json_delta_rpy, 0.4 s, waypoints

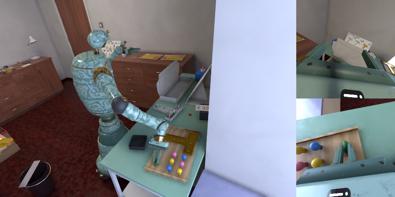R 232 -664 28, -41 -45 -79, -74 67 0, 14. L 462 409 397, 90 -44 -7, -44 -90 7, 110. Base. Camera 81 -1339 882, 20 83 -52, 95 -30 -13

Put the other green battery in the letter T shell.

{"right": {"position": {"x": 0.7, "y": 0.5, "z": 10.6}, "rotation": {"roll": 0.5, "pitch": 0.0, "yaw": -0.1}, "grip": 0.00}, "left": {"position": {"x": -0.1, "y": 0.1, "z": 0.0}, "rotation": {"roll": 0.0, "pitch": -0.1, "yaw": 0.1}}, "base": {"forward": 0.0, "left": -0.1, "turn_left": 0.0}}
